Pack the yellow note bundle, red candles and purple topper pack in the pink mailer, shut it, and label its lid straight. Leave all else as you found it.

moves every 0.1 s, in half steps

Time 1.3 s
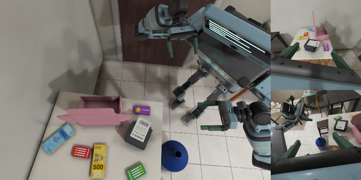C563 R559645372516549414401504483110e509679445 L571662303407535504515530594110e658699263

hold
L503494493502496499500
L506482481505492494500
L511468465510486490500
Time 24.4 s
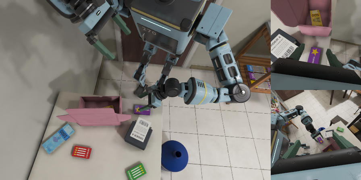C563 R489598344564571471461498408110e435616409 L511705331432573492503513599075e622668334

L568538488529510513500
L551530493520508510500
L531516495512504506500
L513508498507502503500
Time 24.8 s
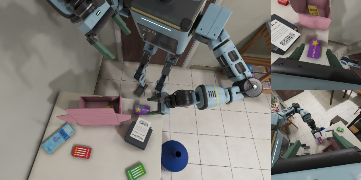C563 R489598344564571471461498408110e435616409 L521710329427568505507500600075e636665340

L503502500
hold
hold
L488514501500500500497
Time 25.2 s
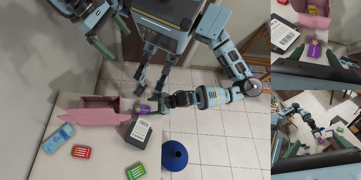C563 R489598344564571471461498408110e435616409 L521711329427568506507500600074e636665340

L477532502500500500496
L469546505
L468550503500500500497
L475546503
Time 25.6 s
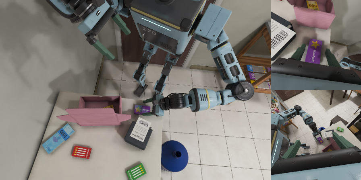C563 R489598344564571471461498408110e435616409 L514721330427568506508499600068e630671339

L487538502500500500497
L496532501
L497526500e494506499
L500518500
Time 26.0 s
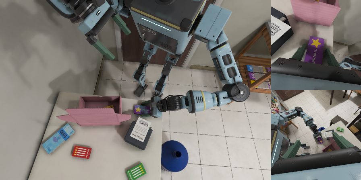C563 R489598344564571471461498408110e435616409 L513727330427568506508499600065e628674339

hold
hold
L502498499499500498497
L500500500500500500496
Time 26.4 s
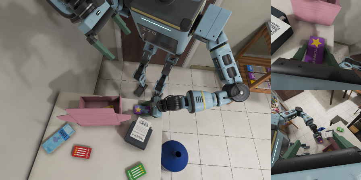C563 R489598344564571471461498408110e435616409 L513727330427568506508500600061e628674339

hold
L500500500500500500497
hold
L500500500500500500497
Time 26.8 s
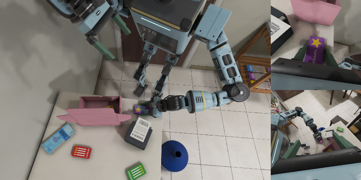C563 R489598344564571471461498408110e435616409 L513727330427568506508500600054e628674339

L500500500
L500500500500500500497
hold
hold
L500498500
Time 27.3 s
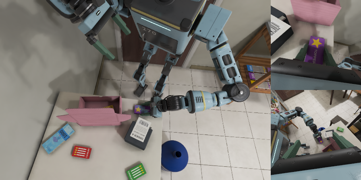C563 R489598344564571471461498408110e435616409 L513727330427568506508500600052e628674339

L500488500
L500476500
L500458500
L500448500
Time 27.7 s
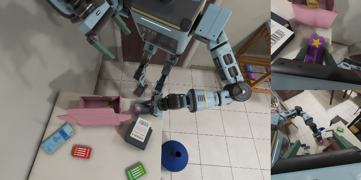C563 R489598344564571471461498408110e435616409 L513721330427568506508500600052e628672338

L500454500
L500470500
L500484500
hold
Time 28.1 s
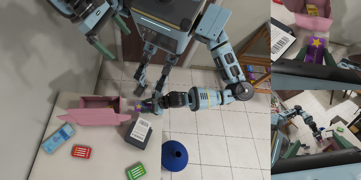C563 R489598344564571471461498408110e435616409 L513715330427568506508500600052e629670338

hold
hold
L485486511500498500500
L469470522
L451452535500498500500
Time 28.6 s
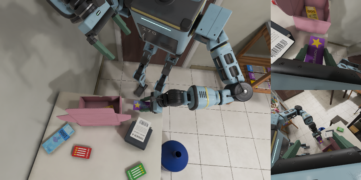C563 R489598344564571471461498408110e435616409 L510712333427568505507500600052e627670337

L438442544500496500500e441502476
L430438546e424500473
L422440542500496500500e411502475
L412448529500496500500e398502478
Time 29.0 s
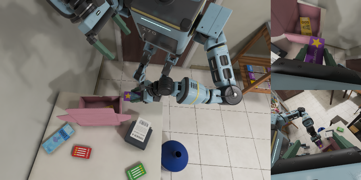C563 R489598344564571471461498408110e435616409 L495699342427568503504500600052e611671331

L402458514500494500500e389500483
L398476495500494500500
L396492476500494500500
L402514457
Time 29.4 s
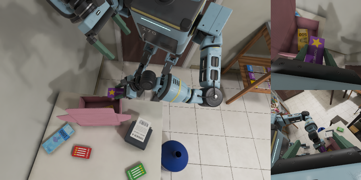C563 R489598344564571471461498408110e435616409 L473693341427568500500499600052e588671329

L410526447498496501500
L417532439498496501500
L427536439498496501500
L443530452
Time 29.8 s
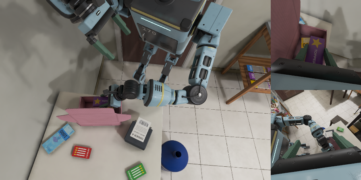C563 R489598344564571471461498408110e435616409 L455699329427568498497500600052e571671333

L461522466500496500500
L483510480
L496504491
hold
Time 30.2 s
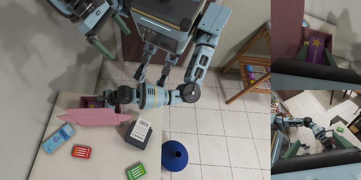C563 R489598344564571471461498408110e435616409 L449702325427569497496500600052e566671334

hold
L494518499
L487538499
L483560497
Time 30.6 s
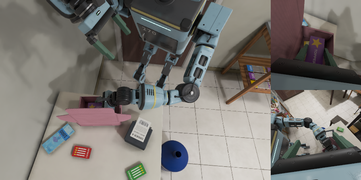C563 R489598344564571471461498408110e435616409 L448706325427569497496500600052e564672336

L483570497
L489566498
L496552501
L500536500
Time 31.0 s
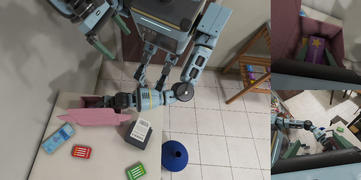C563 R489598344564571471461498408110e435616409 L446720324427569497496500600052e561678340

L500526500500500500515
L500514500
L500504500
hold
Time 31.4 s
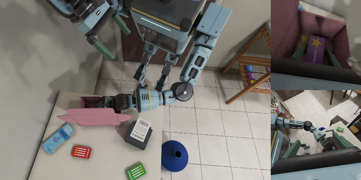C563 R489598344564571471461498408110e435616409 L446723324427568497496500600067e561679341

hold
hold
R508488494 L500478500
R519474489 L503452500
R533458484 L514424502e520466473
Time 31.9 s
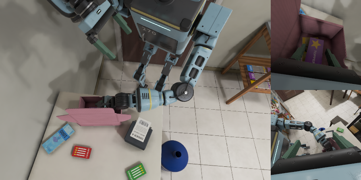C563 R490596343565571471461499408110e437614408 L446718324427568497496500600067e562677339

R539448479 L530412508500496500500
R541444478 L547416528500494500500
R538448478 L563434546500494500500
R530458481 L584458538500494500500
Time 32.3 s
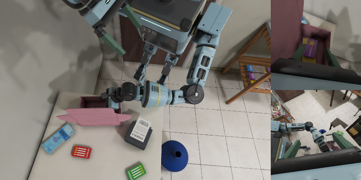C563 R499584338565571472461499408110e451602405 L455701330427568494492500600067e572672333

R521470488 L603482520500494500500
R510484493 L611496504500496500500
L612500498502496499500
L613500493502494499500e613492500
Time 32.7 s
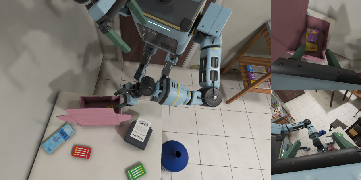C563 R502580336565571472461499408110e458597405 L479698332427568491488500599067e594673330

L611498487500494500500e612484505
L607494470500494500500e609476510
L599492453502494499500e601468514
L585484434500494500500
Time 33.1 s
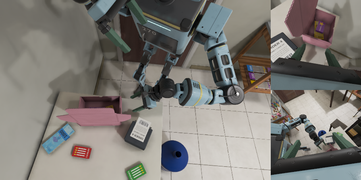C563 R502580336565571471461499408110e457597405 L502697326428568487482500598067e618668332

L572480419500494500500
R500500500 L557476405500494500500
L542474398500494500500
L536472395500494500500
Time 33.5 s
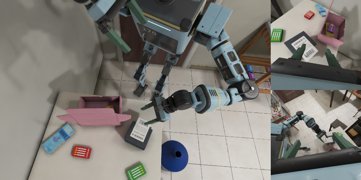C563 R502580336565571471461499408110e457597405 L515692306428568484478500598067e628662334

L533472395500494500500
L534472394500492500500
L534474397
L531474399500494500500
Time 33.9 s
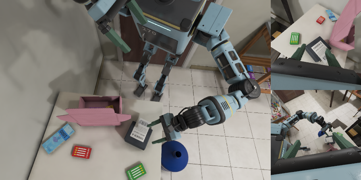C563 R502580336565571471461499408110e457597405 L522686283429568481474500597067e627659333

L528476406500494500500e475484486
L524480424499494498500
L517486448
L510494476
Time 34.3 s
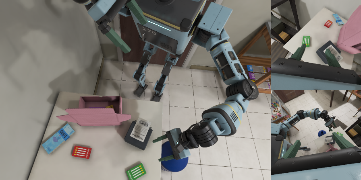C563 R502580336565571471461499408110e457597405 L527681267430569479471500596067e622656330

hold
hold
L500502500
B500500499
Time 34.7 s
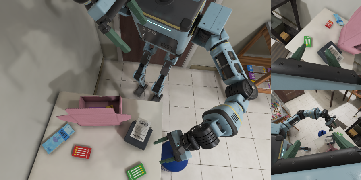C563 R502580336565571471461499408110e457597405 L528681266430569478470500595067e621656330

B503501492
B509503478
B516504462
B521505448
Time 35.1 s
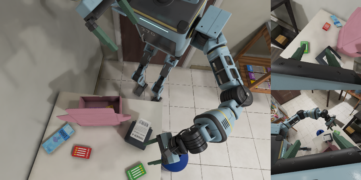C563 R492580336562571466453498412110e454597407 L512681264429568484478500598067e613656322

B525506438
B527507432
L500498500 B529507429
B528507431
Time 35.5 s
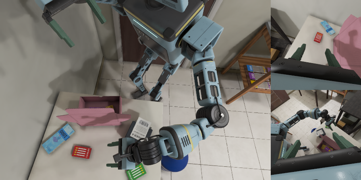C563 R465580338554571454436499423110e443597415 L469681263427568499499500600067e581656300

B525506437
B521505446
B516504459
B510503474
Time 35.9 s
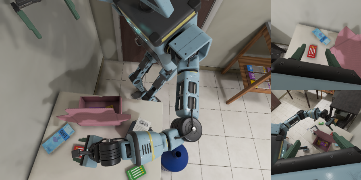C563 R445580343547571447426499433110e435597424 L439681268428569510514500599067e553656287

hold
hold
hold
hold
